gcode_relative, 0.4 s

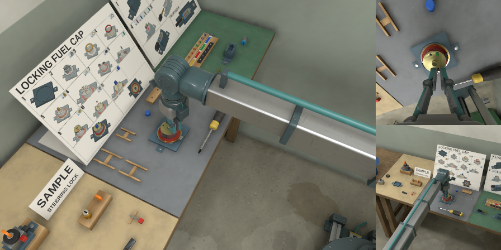R 772 -382 63, 0 -1 -100, -76 -65 1, 8. Base. Camera 748 157 828, -2 -58 -81, -100 2 1

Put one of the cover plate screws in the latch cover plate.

G91 G1 X-0.1 Y0.1 Z-2.4 A0.0 B0.0 C0.0 S0.0
